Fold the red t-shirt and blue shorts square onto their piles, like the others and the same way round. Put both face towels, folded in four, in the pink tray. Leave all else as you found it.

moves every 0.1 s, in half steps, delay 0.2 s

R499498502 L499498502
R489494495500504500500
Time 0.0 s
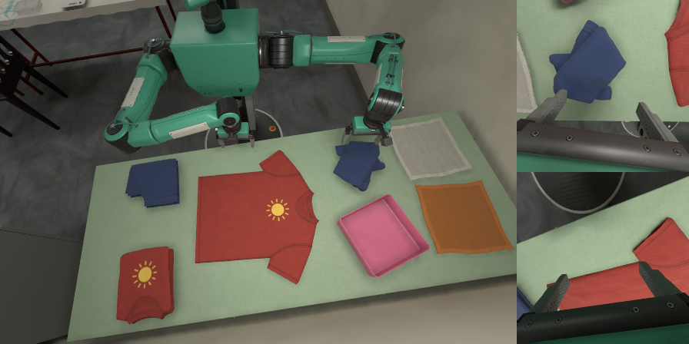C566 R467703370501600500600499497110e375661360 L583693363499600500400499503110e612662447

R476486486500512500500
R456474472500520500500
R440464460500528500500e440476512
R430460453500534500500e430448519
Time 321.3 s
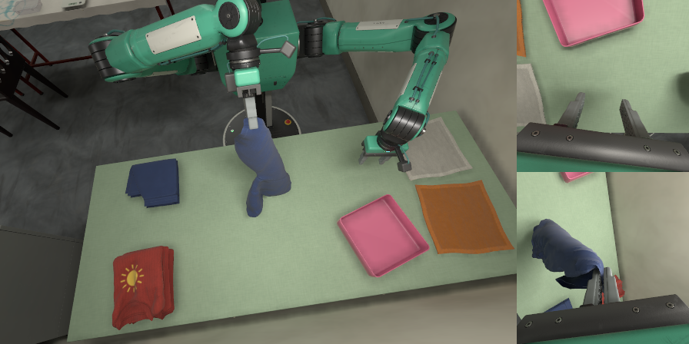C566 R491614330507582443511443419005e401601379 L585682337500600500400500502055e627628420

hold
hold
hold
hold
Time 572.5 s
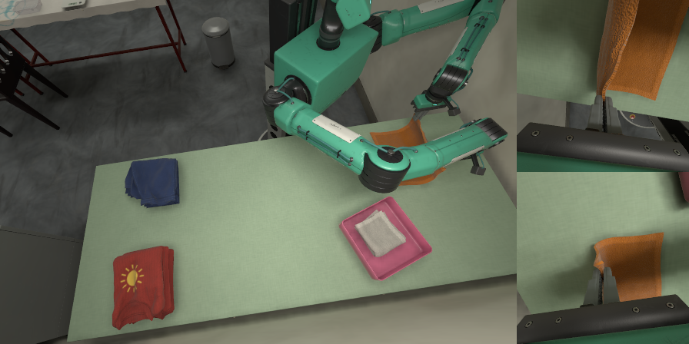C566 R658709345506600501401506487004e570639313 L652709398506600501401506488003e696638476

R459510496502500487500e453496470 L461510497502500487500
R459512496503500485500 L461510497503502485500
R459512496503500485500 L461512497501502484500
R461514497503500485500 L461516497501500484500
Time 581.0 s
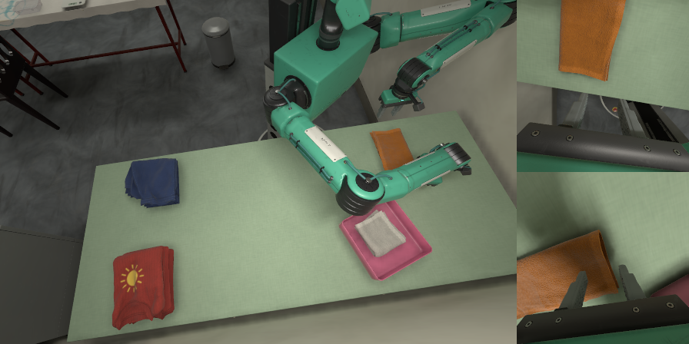C566 R642726338499600506494506400050e557650301 L620702400502600500401502486049e692632451

R502524497503478500500 L498492503500500503500
R500510500
R499504502500496500500 L499498502
hold
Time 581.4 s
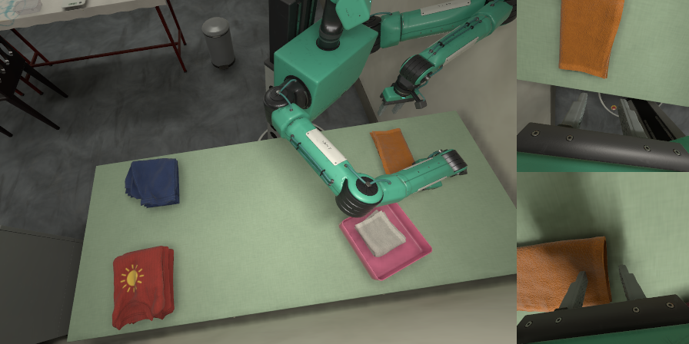C566 R643733337499600509514509401050e558656301 L620700401500600501401500486049e693631454

hold
hold
hold
R497496500
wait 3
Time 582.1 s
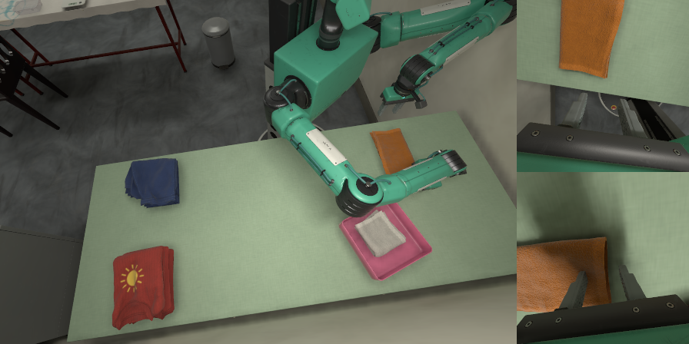C566 R643733337499600509514509401050e558656301 L620700401500600501401500486049e693631454

R497500500
R497504500
R497506500
R497506500
R499506502
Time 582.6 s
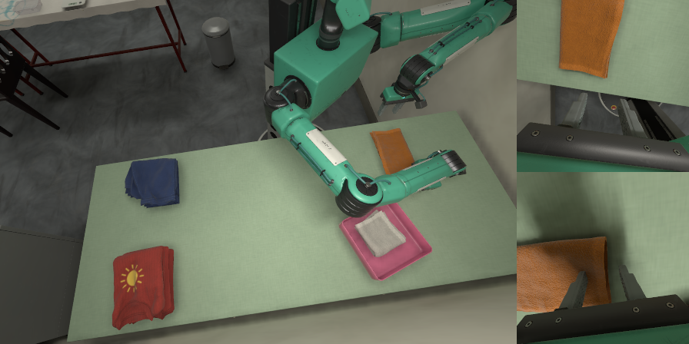C566 R643734337499600509514509401050e558657301 L620700401500600501401500486049e693631454

R499506502
R499504502
R497504500
R497506500
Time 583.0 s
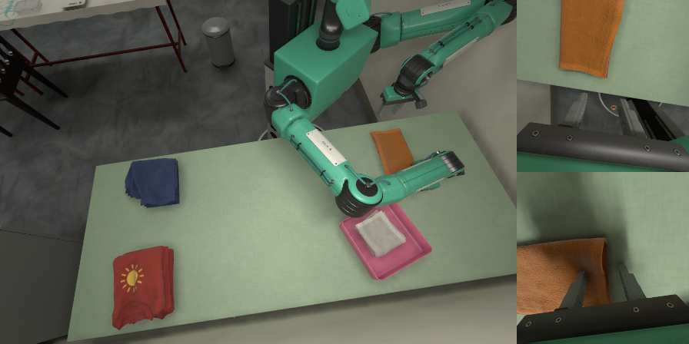C566 R643735337498600509514509401050e559658301 L620700401500600501401500486049e693631454

R499506502
R499506502
hold
hold
R498504503
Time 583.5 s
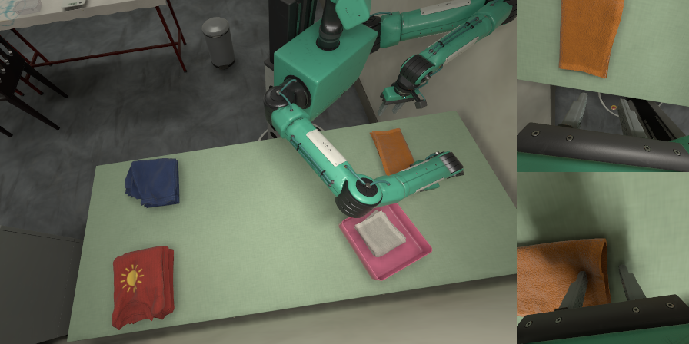C566 R643736338499600509514509401050e559658301 L620700401500600501401500486049e693631454

R498504503503500500500
R497504505504500501495
R497506508
R496506509502500501492
R496504509503500500500
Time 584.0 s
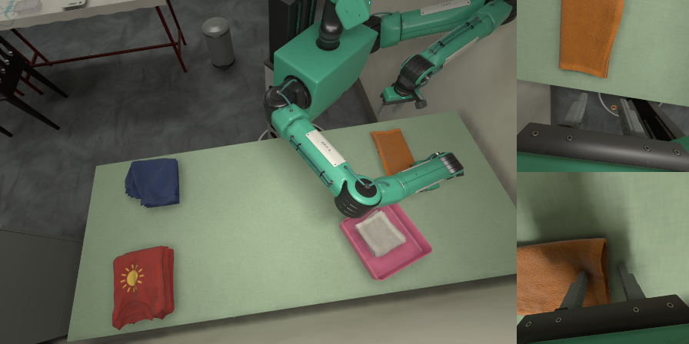C566 R643736338499599510514511402046e558659301 L620700401500600501401500486049e693632454

R497504508504500501496
R496504509504500501500
R497504508504500501496
R496504509504500501500
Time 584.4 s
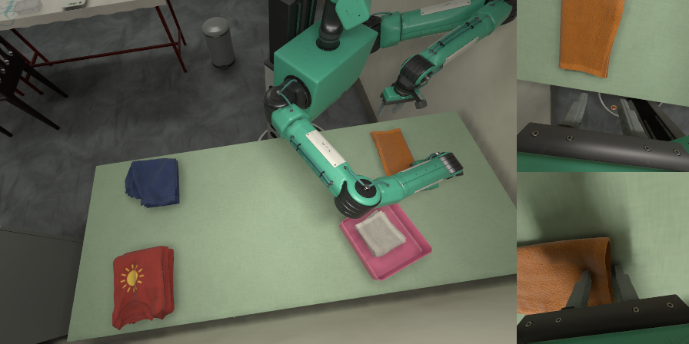C566 R643736339498599512514512402038e558659301 L620700401500600501401500486049e693632454

R497504508504500501496
R497506508506500502500
R497504508506500502497
R496506509506500502500
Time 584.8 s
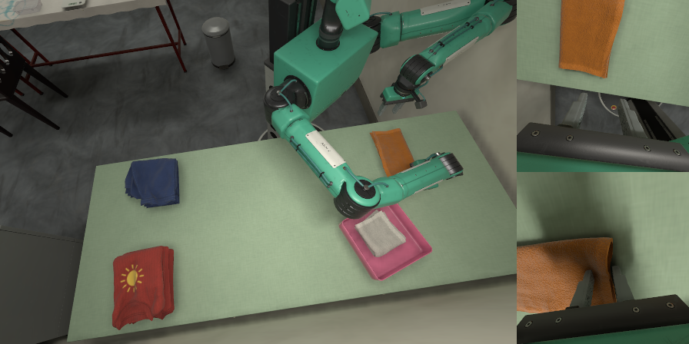C566 R642736340498599514514515402030e558660300 L620700401500600501401500486049e693631454

R496506509507500500495
R498504510509498501500
R498504510510498502496
R498504510513500502500
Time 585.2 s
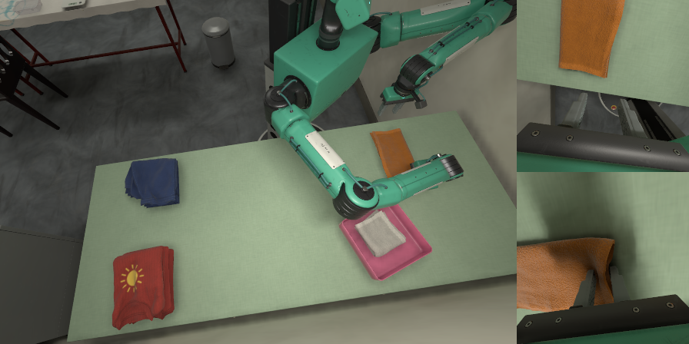C566 R642736340498598518513519403023e558661300 L620700401500600501401500486049e693631454

R497504508512500501496
R496504509509500501500
R496504509506500502496
R496504512
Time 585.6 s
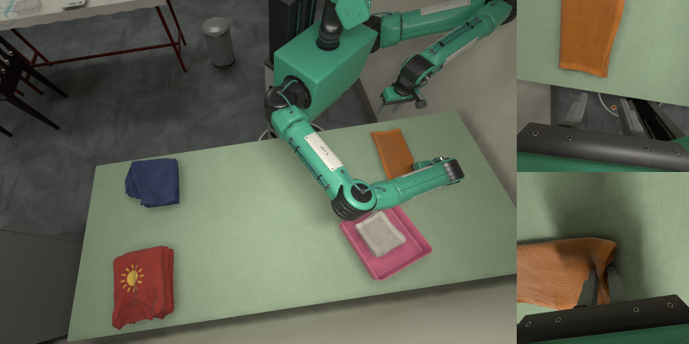C566 R642736341497597525513525404016e557663300 L620700401500600501401500486049e693632454

R496502509502498501494
R496504509502498501494
hold
R498502503
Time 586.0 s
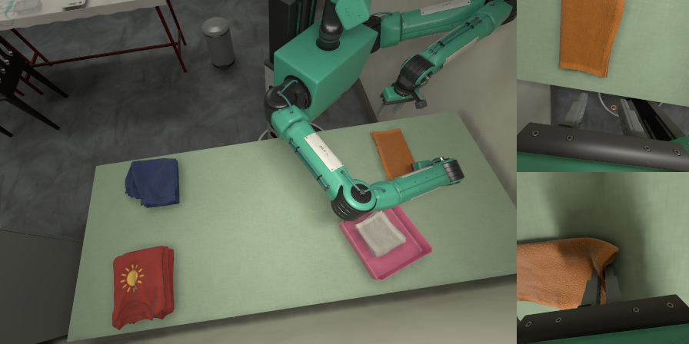C566 R642736342496596527513527405008e557664300 L620700401500600501401500486049e693631454

hold
R498504503
hold
hold
hold
hold
R497504505
hold
hold
R498504503500500500500
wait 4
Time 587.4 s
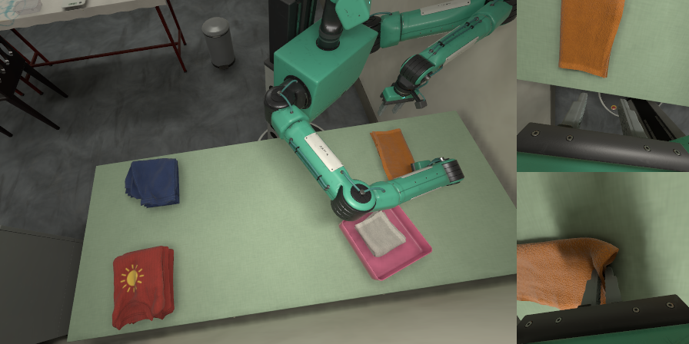C566 R642736342496596527513528405008e557664300 L620700401500600501401500486049e693631454

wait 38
R497494505498500499500
R497484508496498499500
R497468508496498499500
R497454508494500498500
R497446508494500498500
R497446508496500499500
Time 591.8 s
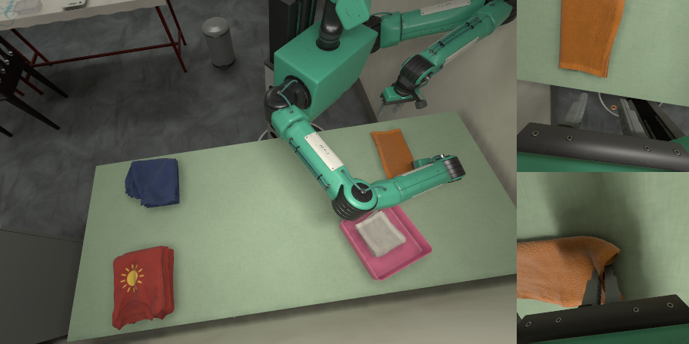C566 R642733343496597525514526404007e557662300 L620700401500600501401500486049e693632454

R497448508494500501500
R497448508496498499500
R497448508496498499500
R497450505496500499500
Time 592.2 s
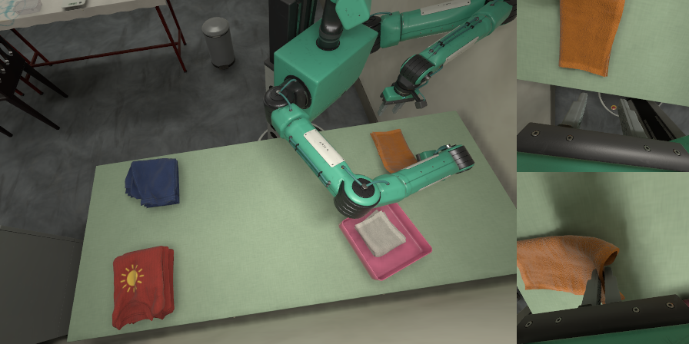C566 R642722344497598521514522403007e557655300 L620700401500600501401500486049e693631454

R497460505496500499500
R497470505496500499500
R498484503
hold
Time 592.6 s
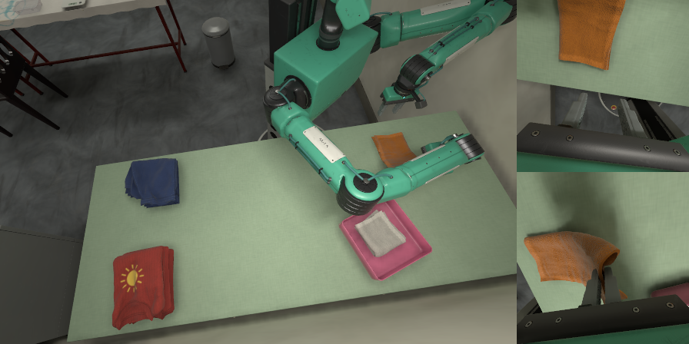C566 R641712346497598518515518403007e557649301 L620700401500600501401500486049e693631454

R497498500
hold
hold
hold
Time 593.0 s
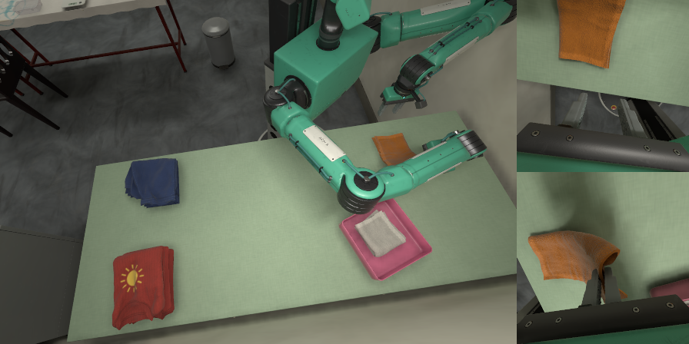C566 R641710346497598517515517403007e557648301 L620700401500600501401500486049e693631454

hold
hold
R499496502
R499486504498500499500
R499470509
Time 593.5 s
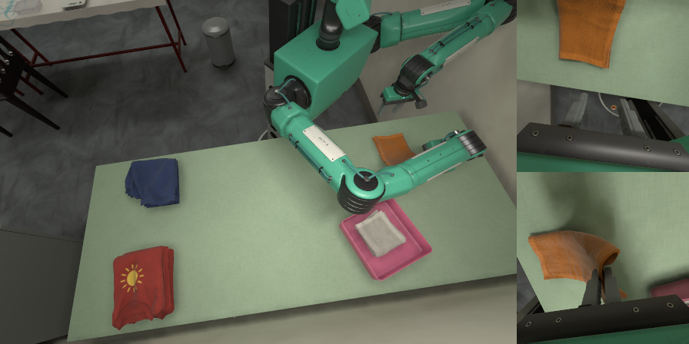C566 R641710346497598517515517403007e557648301 L620700401500600501401500486049e693631454

R498452513496498499500
R497440515494496498500e504458512
R497434515494496498500
R494432513494498501500
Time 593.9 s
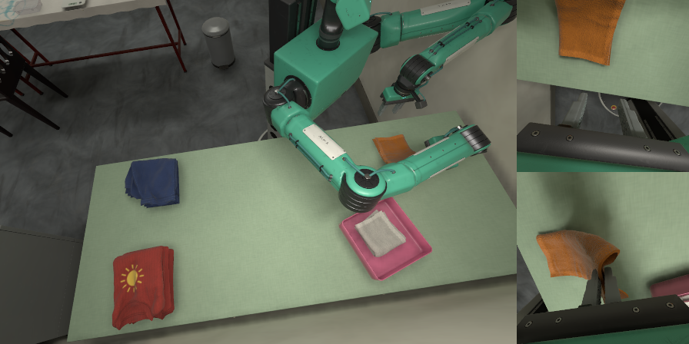C566 R641705348498599516515516402007e557645302 L620700401500600501401500486049e693631454

R493434510494498501500
R495432507494498498500
R495434504494498498500
R493434500494496498500
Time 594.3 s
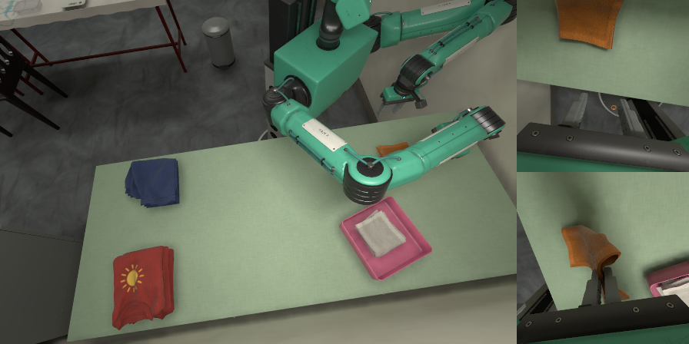C566 R641691350498599511517512402007e557635305 L620700401500600501401500486049e693631454

R490430498494496498500
R485428494494496498500
R482426490494496498500
R481428489494494498500
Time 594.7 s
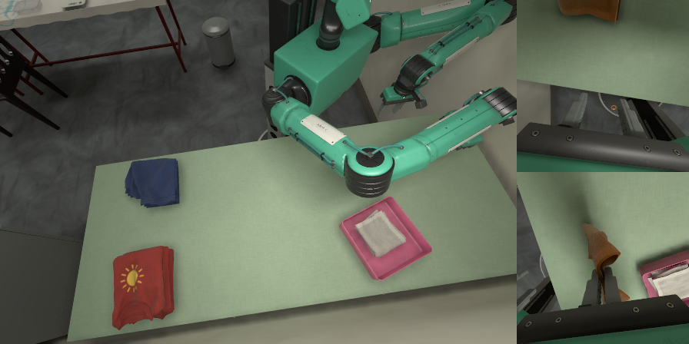C566 R640677350499600507520507402007e556628307 L620700401500600501401500486049e693631454

R479434488493494500500
R476440486493494500500
R473454483496494499500
R469464478498494499500
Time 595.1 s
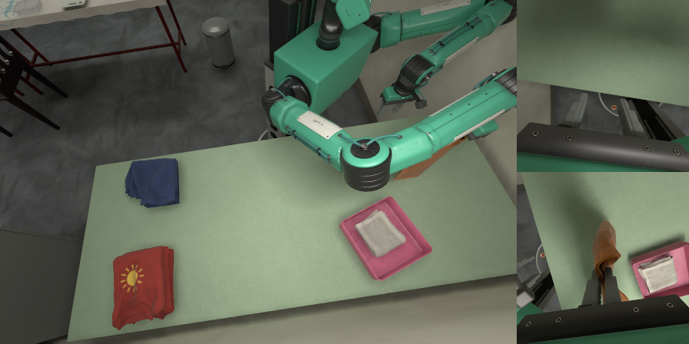C566 R636663348500600503523503403007e552621308 L620700401500600501401500486049e693631454

R463472472498494499500e465490488
R458474466498492499500e459492486
R452476457500492500500
R448478452500492500500
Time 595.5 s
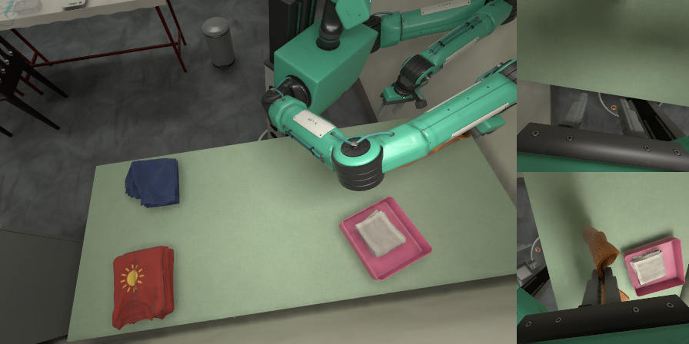C566 R630655343500600500528500404007e546617307 L620700401500600501401500486049e693631454

R446482448499492502500
R449488447499492502500
R452492447500492500500e442494486
R453494448500492500500e440488492
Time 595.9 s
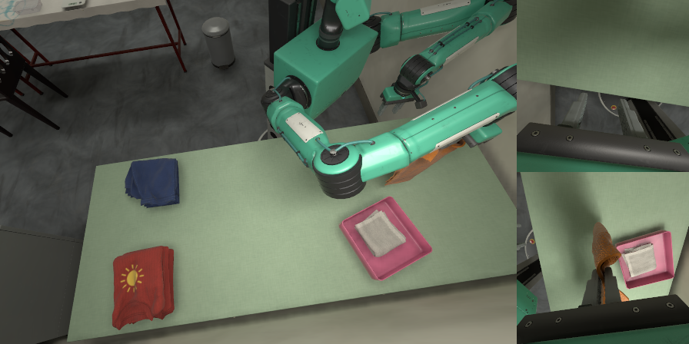C566 R620651333500600500533500406007e535618303 L620700401500600501401500486049e693631454

R455494449500492500500e448498490
R460500450500494500500
R462502446500494500500
R463504448500494500500
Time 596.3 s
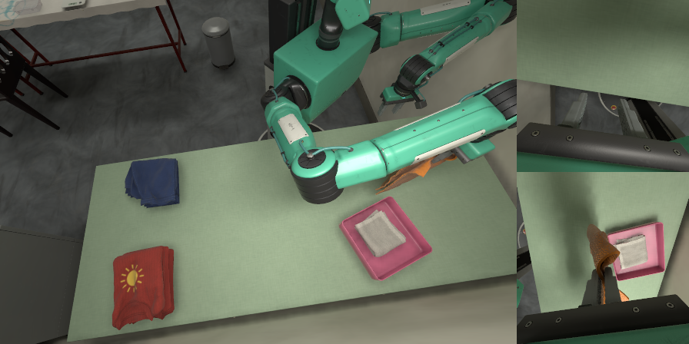C566 R611649322500600500538500408007e523617300 L619700401500600501401500486049e693632454

R463504448499494502500e462510491
R463504448499494502500e458494500
R465506446500494500500e460498499
R466510447500494500500e466512493
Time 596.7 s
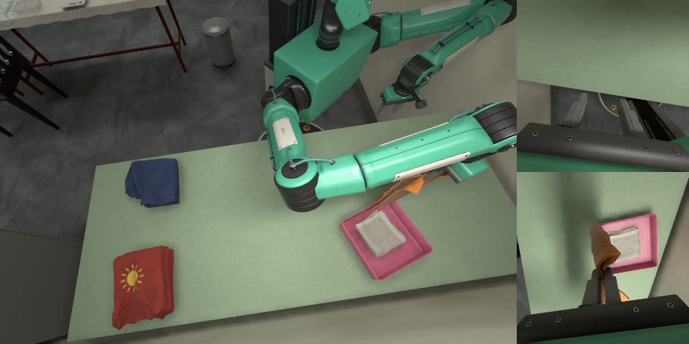C566 R602651309500600500543500410007e512620297 L620700400500600501401500486049e693631454

R473510454
R481508467500496500500
R491502484
hold
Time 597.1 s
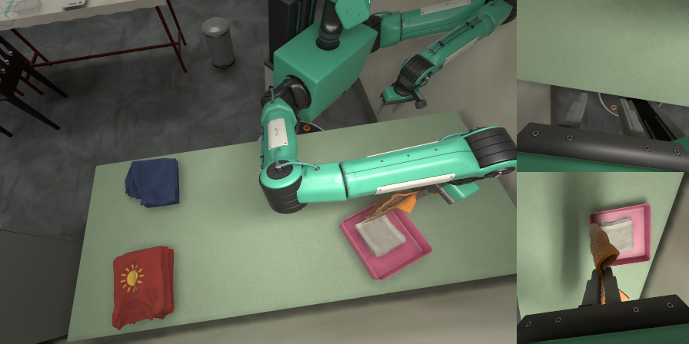C566 R596653299500600500545500411007e506622296 L619700401500600501401500486049e693631454

R498498503
hold
L499498502
hold
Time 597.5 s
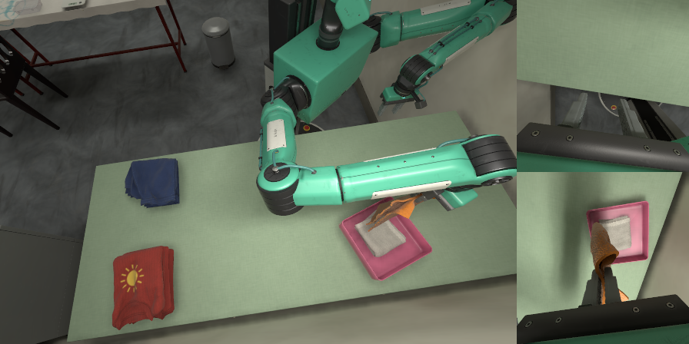C566 R595653297500600500547500412007e505623296 L620700401500600501401500486049e693631454

hold
hold
hold
hold
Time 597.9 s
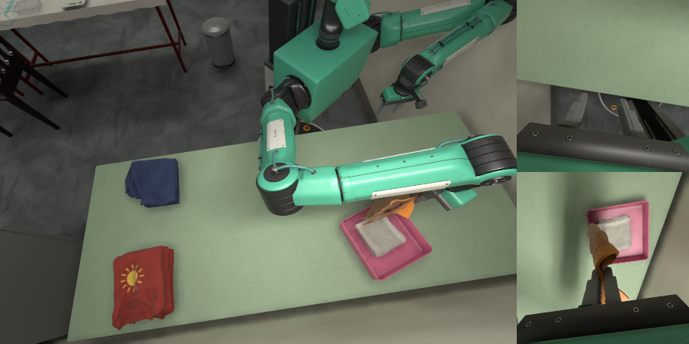C566 R595653297500600500547500411007e505623296 L619700401500600501401500486049e693631454

hold
hold
hold
hold
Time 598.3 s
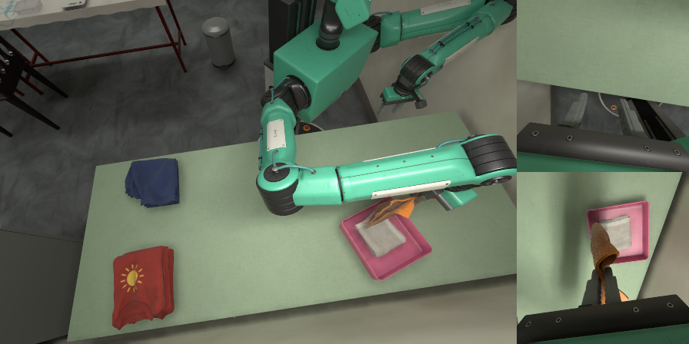C566 R595653297500600500547500411007e505623296 L620700401500600501401500486049e693631454

hold
hold
hold
hold
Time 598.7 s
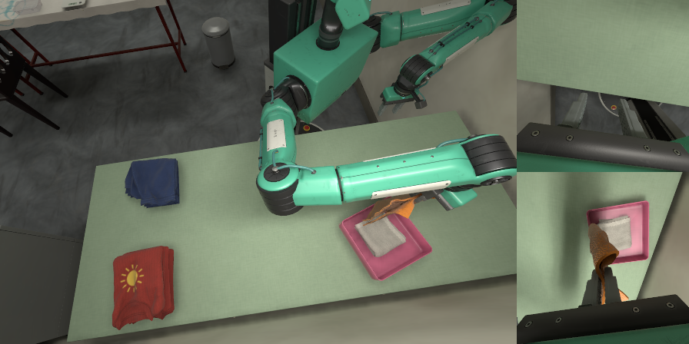C566 R595653297500600500547500411007e505623296 L620700401500600501401500486049e693631454

hold
hold
hold
hold
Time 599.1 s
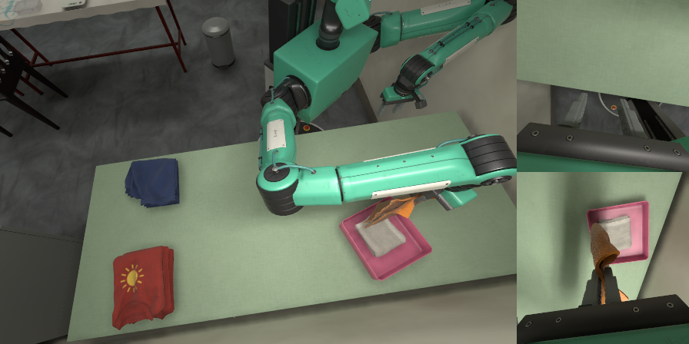C566 R595653297500600500547500411007e505623296 L620700401500600501401500486049e693631454

hold
hold
hold
hold
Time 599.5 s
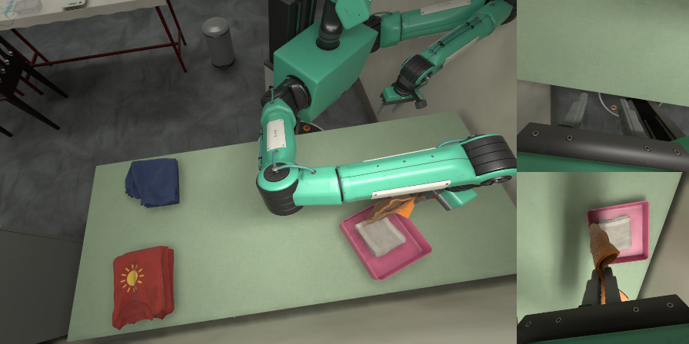C566 R595653297500600500547500411007e505623296 L620700401500600501401500486049e693631454

hold
hold
hold
hold
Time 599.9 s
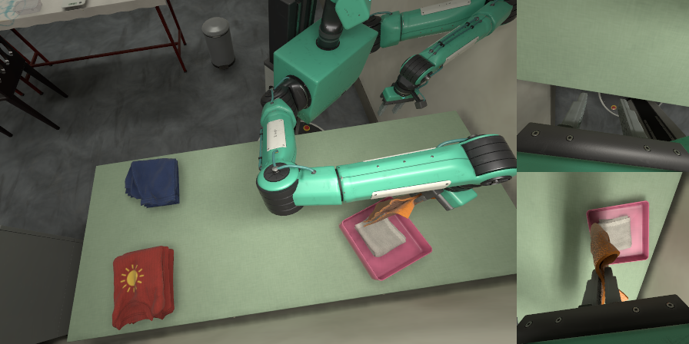C566 R595653297500600500547500411007e505623296 L620700401500600501401500486049e693631454

hold
hold
hold
hold
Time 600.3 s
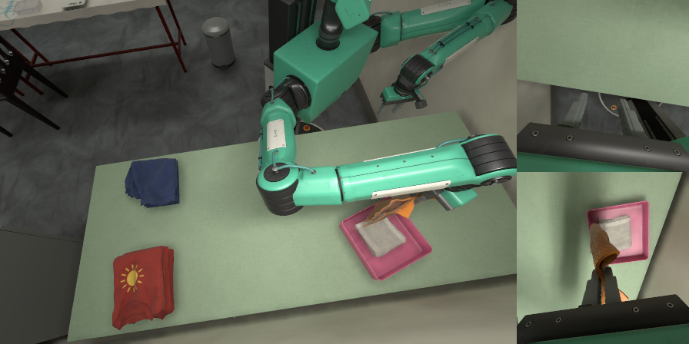C566 R595653297500600500547500411007e505623296 L620700401500600501401500486049e693631454

R500506500498502499500
R501518498498506499500
R502530494500510500500
R503538492500514500500
R504540491502512501500
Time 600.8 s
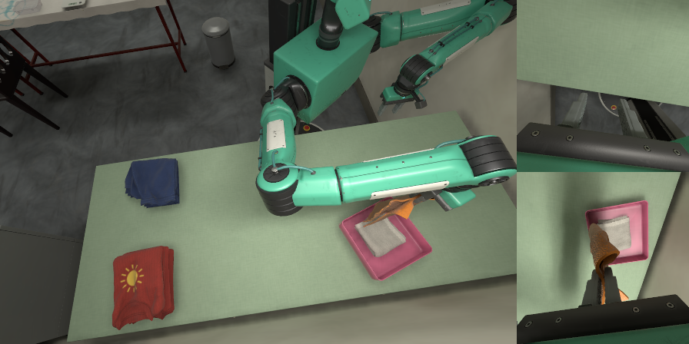C566 R595655297500600500545500411007e505624296 L620700401500600501401500486049e693631454

R504538491503508502500
R506538487506504502500
R508538486506502502500
R508536481506500502500
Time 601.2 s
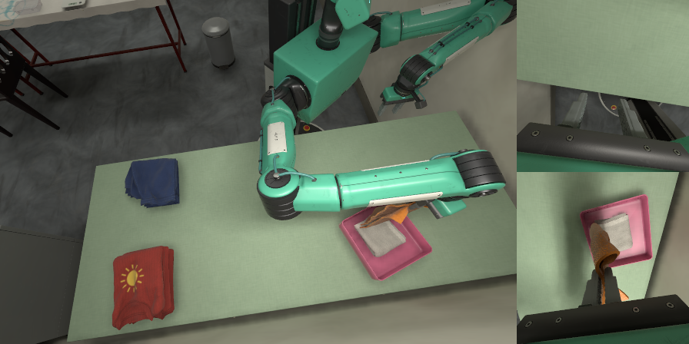C566 R596664295499600501537501407007e505627294 L619700401500600501401500486049e693631454

R509532480506498502500e518514495
R510530478e517510497
R513530478
R513528475500498500500
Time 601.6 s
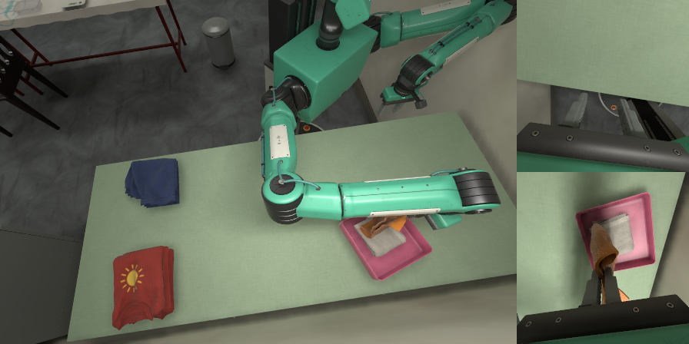C566 R598672290498600506537507407007e507631293 L619700401500600501401500486049e693631454

R512528472
R515528471502498501500
R515526471
R515526471500498500500
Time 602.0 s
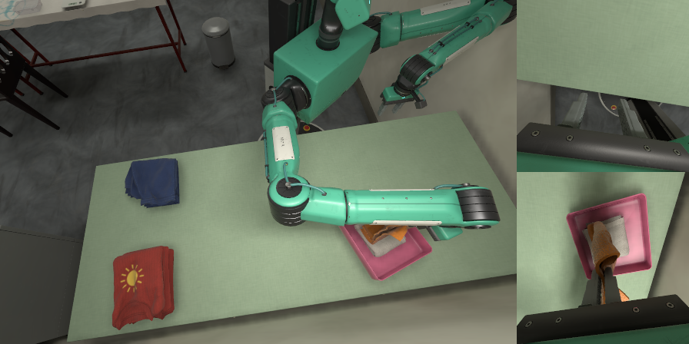C566 R601678285497600507538507408007e510634292 L620700401500600501401500486049e693631454

R514526473
R514528473498496499500
R514528473497496498500
R514530473494498498500
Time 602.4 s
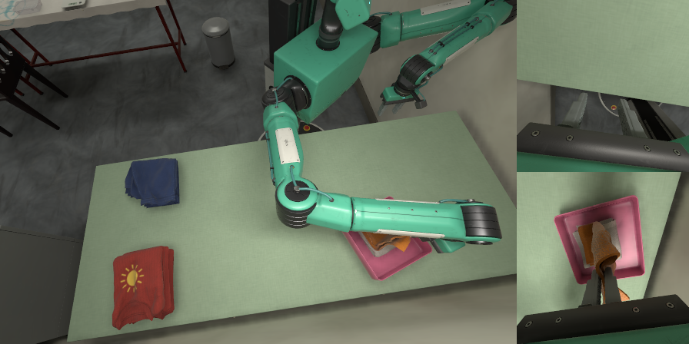C566 R604684278497600507539508408007e514637291 L620700401500600501401500486049e693631454

R514532473494498498500
R513530470494498498500
R513528470495498497500
R515526471493498495500
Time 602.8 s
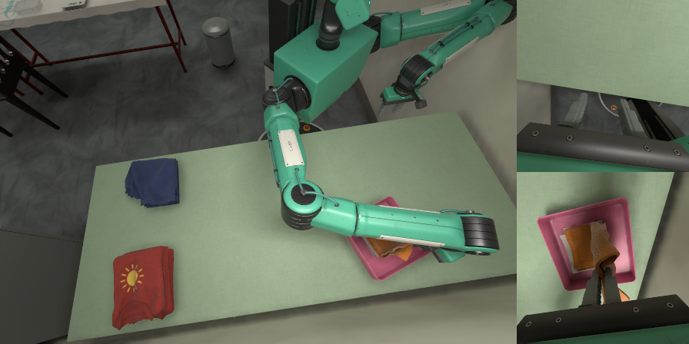C566 R608691272498600504541505409007e518640290 L620700401500600501401500486049e693631454

R515526471492496497500
R517522468491496496500
R519518467487496494500
R515512471487498494500e514504500
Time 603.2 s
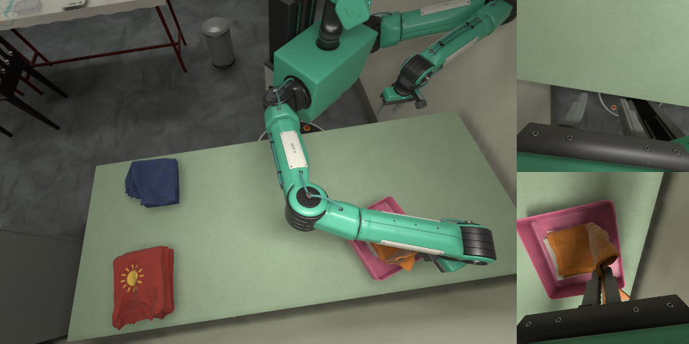C566 R611697266500600500543500410007e521643290 L619700401500600501401500486049e693631454

R509508480491498496500e510498502
R505502489
R502500497497500498500
hold
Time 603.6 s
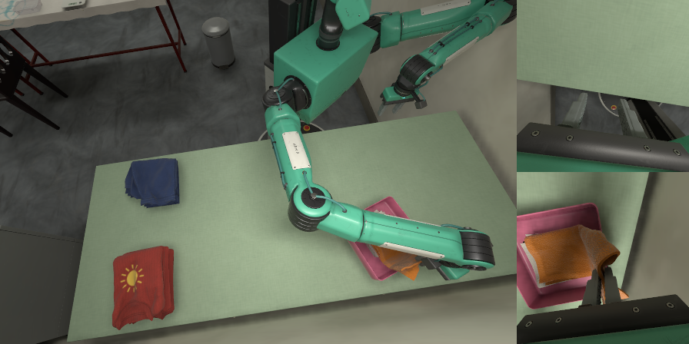C566 R614701259503600493544492411007e523644290 L619700401500600501401500486049e693631454

hold
hold
hold
hold
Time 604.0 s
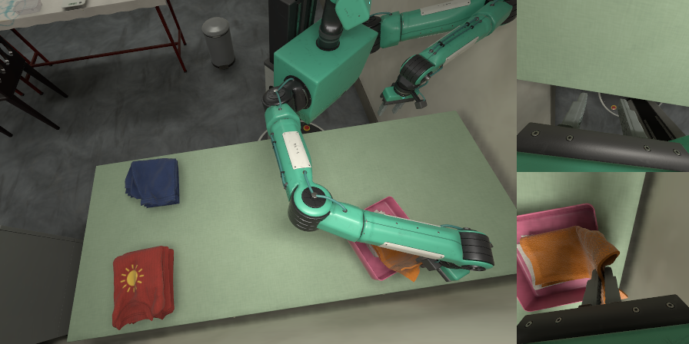C566 R615701259504600492544491411007e522644290 L619700401500600501401500486049e693631454

R499496504
hold
hold
hold
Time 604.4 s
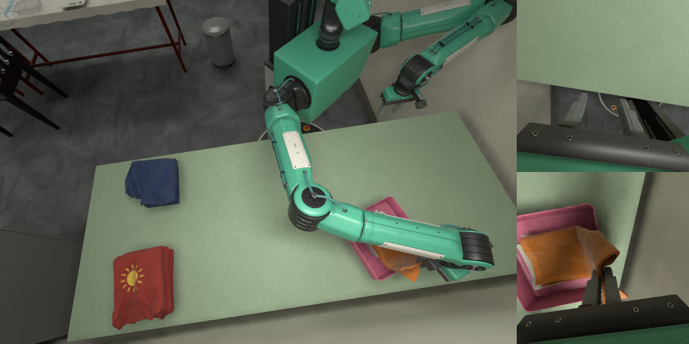C566 R615701259504600492544491411007e522644290 L620700401500600501401500486049e693631454

hold
R496498509
R492498519
R486498527497500500500
R483498532496502499500
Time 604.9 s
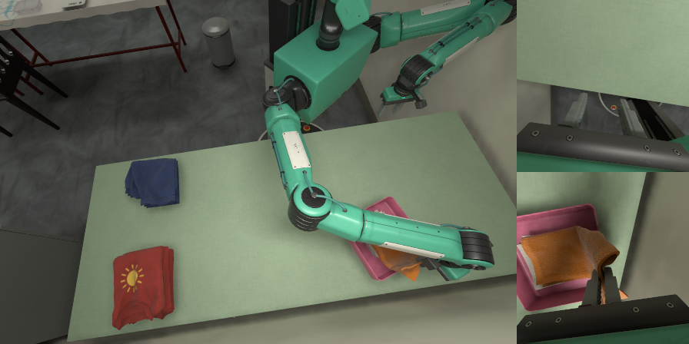C566 R615701259504600492544491411007e522644290 L620700401500600501401500486049e693631454

R482500536495502497500
R484500537495502497500
R484500537492502497500
R485502536491500496500
